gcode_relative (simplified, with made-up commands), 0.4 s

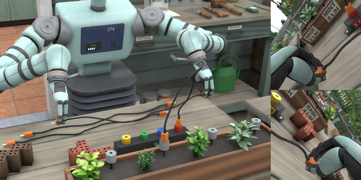R 570 -281 90, 8 -15 -99, 98 -15 11, 11, tips 13 25 104, 20 49 105, 6 49 105. L 573 236 89, 7 9 -99, -99 -11 -8, 11, tips 12 -26 105, 20 -49 106, 5 -50 105. Camera 1627 -474 684, -84 35 -42, 38 92 1

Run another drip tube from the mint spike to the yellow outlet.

T1 G91 G1 X9.0 Y14.8 Z19.8 A12.8 B-6.6 C-7.9 S0.0
T2 G91 G1 X19.9 Y-7.4 Z24.8 A-12.9 B-5.1 C6.9 S0.0
